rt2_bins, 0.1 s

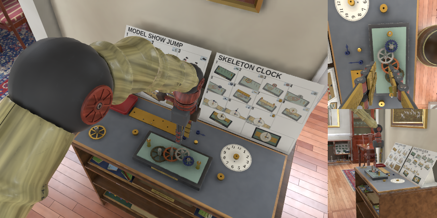R 669 -74 162, 2 0 -100, -100 2 -2, 28. Base. Camera 200 -225 895, 58 27 -77, 44 -90 1

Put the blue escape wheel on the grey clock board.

0 120 117 129 128 128 128 202 128 128 128
